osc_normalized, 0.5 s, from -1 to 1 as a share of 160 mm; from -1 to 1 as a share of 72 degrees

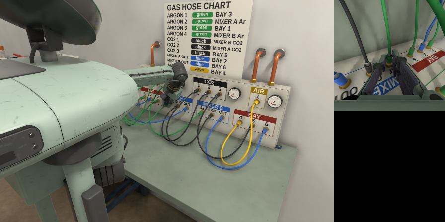R 803 200 99, 30 49 -82, -2 86 50, 15. Base. Camera -30 -421 519, 73 55 -41, 60 -80 -1

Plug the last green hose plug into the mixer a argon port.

[0.031, -0.003, -0.001, -0.003, 0.001, -0.003, 1.00, -0.002, 0.000, 0.000]
